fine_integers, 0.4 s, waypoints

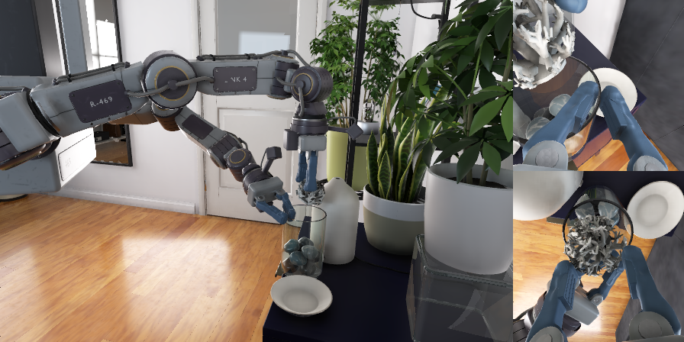R 535 -224 841, 0 0 -100, -9 -100 0, 42. L 494 -230 773, 31 -88 -36, -95 -29 -11, 2. Base. Camera 301 -777 1023, 23 94 -27, 97 -23 1
53538,-22375,84141,-31379,1391,37,4155,49369,-22970,77305,17089,-13654,12753,206,0,0,0

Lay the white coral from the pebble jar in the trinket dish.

48721,-30166,83576,-31339,1373,-3250,3224,49351,-23002,77304,17085,-13672,12783,44,-3,-1,1
